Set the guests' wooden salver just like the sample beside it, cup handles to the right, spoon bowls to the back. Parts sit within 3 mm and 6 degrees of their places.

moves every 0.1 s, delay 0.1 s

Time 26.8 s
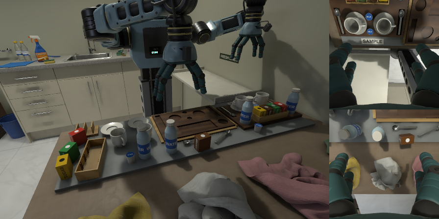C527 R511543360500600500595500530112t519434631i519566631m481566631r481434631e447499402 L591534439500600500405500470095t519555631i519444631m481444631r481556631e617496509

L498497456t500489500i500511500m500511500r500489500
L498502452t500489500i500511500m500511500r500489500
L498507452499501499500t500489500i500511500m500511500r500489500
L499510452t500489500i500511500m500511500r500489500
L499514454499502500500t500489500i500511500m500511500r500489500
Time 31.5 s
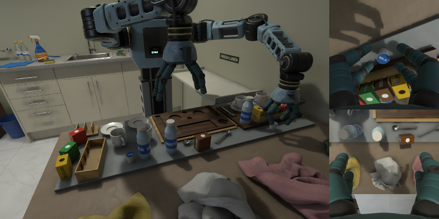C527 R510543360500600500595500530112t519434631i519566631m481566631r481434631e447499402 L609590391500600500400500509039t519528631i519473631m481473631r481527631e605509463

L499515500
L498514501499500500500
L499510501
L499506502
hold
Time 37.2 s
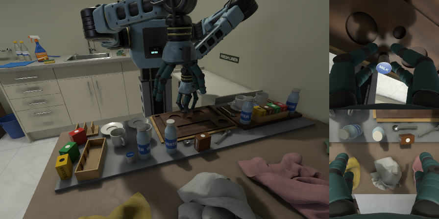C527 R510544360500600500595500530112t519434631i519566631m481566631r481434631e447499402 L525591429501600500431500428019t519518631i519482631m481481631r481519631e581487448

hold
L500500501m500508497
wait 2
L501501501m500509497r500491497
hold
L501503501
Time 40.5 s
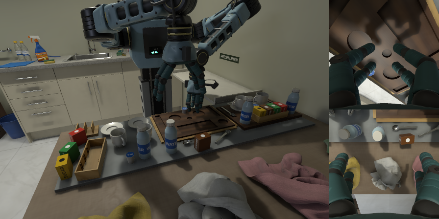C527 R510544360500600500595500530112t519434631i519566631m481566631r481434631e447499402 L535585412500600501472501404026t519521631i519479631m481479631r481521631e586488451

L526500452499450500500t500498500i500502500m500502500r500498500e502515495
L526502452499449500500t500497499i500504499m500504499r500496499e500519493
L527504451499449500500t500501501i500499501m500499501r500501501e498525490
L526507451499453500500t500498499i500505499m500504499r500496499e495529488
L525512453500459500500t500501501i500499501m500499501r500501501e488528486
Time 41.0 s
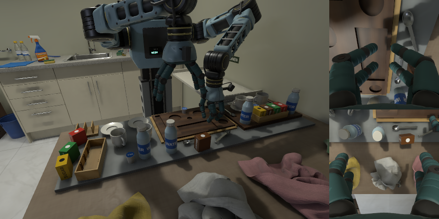C527 R510543360500600500595500530112t519434631i519566631m481566631r481434631e447499402 L547586391500600501545501411021t519519631i519482631m481482631r481519631e586497448

L520517463499469499500e486526487
L512520478499481499500e487520490
L505517491499491499500i500499500
L501510498
L499504500499499500500
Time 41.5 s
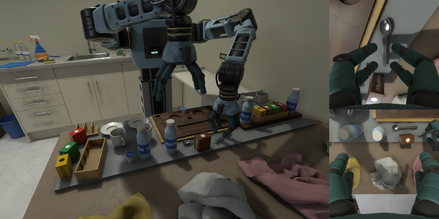C527 R510544360500600500595500530112t519434631i519566631m481566631r481434631e447499402 L553593381500600501569501427022t519519631i519481631m481481631r481519631e582504444

L499501501
hold
hold
L500505501
L499511502499500499500e500511499
L499514502e500516498
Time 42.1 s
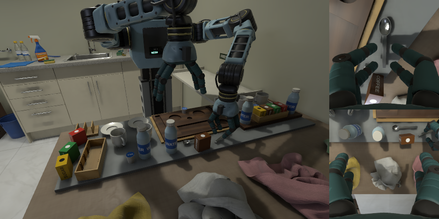C527 R510543360500600500595500530112t519434631i519566631m481566631r481434631e447499402 L553595381500600500569500428022t519519631i519481631m481481631r481519631e582506443

L500512501
L500508501
hold
hold
Lt500494500i500505500m500505500r500495500
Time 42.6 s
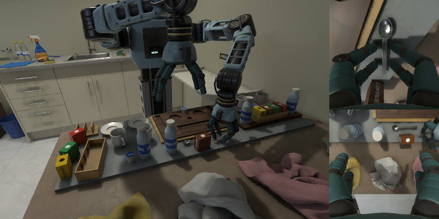C527 R510544360500600500595500530112t519434631i519566631m481566631r481434631e447499402 L553599381501600500569499428022t519519631i519481631m481481631r481519631e582509443

hold
Lt500494500i500505500m500506500r500495500
Lt500494500i500505500m500506500r500495500
Lt500494500i500505500m500506500r500495500
Lt500494500i500505500m500506500r500495500
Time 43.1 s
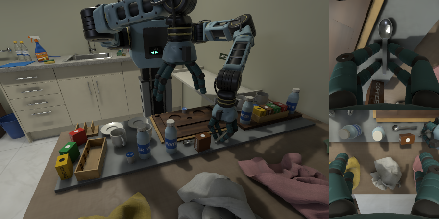C527 R510544360500600500595500530112t519434631i519566631m481566631r481434631e447499402 L553599381501600500569499428007t519511632i519487631m481488631r481513631e582509443

Lt500499500i500501500m500506500r500495500
Lt500496498i500505498m500504498r500496498
Lt500493497i500510496m500509496r500491496
Lt500492496i500511495m500510494r500490495
L500499501m500510495
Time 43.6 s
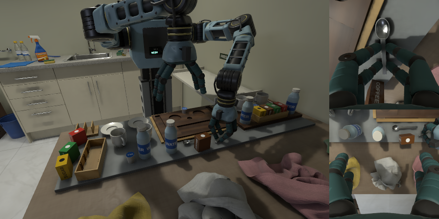C527 R510544360500600500595500530112t519434631i519566631m481566631r481434631e447499402 L553599381501600500569499428004t519509631i519489631m481490632r481510631e582509443

L500497501
L500494501
L500489501
L500486501
L500484501
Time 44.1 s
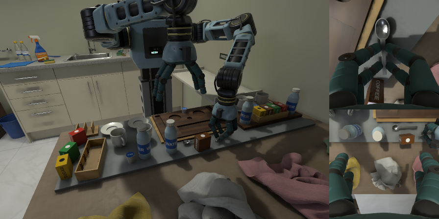C527 R510544360500600500595500530112t519434631i519566631m481566631r481434631e447499402 L553596381501600500569499428003t519508631i519489631m481491631r481510631e583507444

L499485501
hold
hold
L500498501
hold
hold
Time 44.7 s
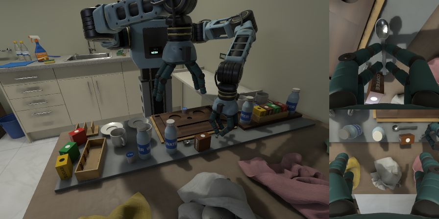C527 R510544360500600500595500530112t519434631i519566631m481566631r481434631e447499402 L553593381501600500569499428003t519508631i519489631m481491631r481510631e583505444

L501493509500508500500
L502487518500516500500
L503484531500528500500
L505487541500538500500
L505491545500545500500
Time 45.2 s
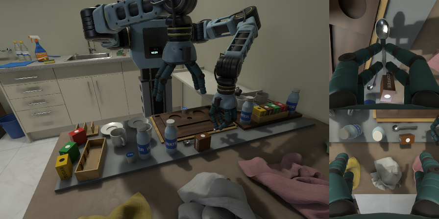C527 R510544360500600500595500530112t519434631i519566631m481566631r481434631e447499402 L553588390501600499546499411003t519508631i519489631m481491631r481510631e590500449

L505495544500548500500
L504497541501548499500
L503498540501548499500
L503499539501548499500
L503499539501548499500e518497519
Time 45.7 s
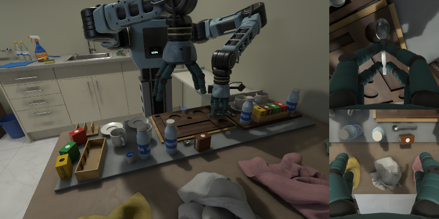C527 R510544360500600500595500530112t519434631i519566631m481566631r481434631e447499402 L555587407501600498476499403003t519508631i519489631m481491631r481510631e600498459

L504500539500548499500e516497519
L504500540500548499500e520506522
L504502542501548499500
L504503544501547499500e522514526
L504508543501542499500e521516526
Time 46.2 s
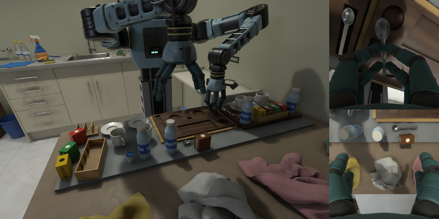C527 R510543360500600500595500530112t519434631i519566631m481566631r481434631e447499402 L556587425501600498418499443003t519508631i519489631m481491631r481510631e609499470

L504511539500535499500e519520525
L503515527500523499500e511521515
L501516515501512500500t500494498i500511495e505518506
L500512506e501510500
hold
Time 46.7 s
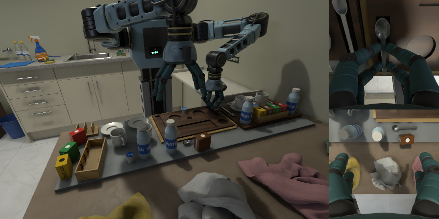C527 R510544360500600500595500530112t519434631i519566631m481566631r481434631e447500402 L557593436501600498404500474003t519509631i519489631m481491631r481510631e613507477

L499501501
hold
hold
hold
L500500500
L500501501501501500500
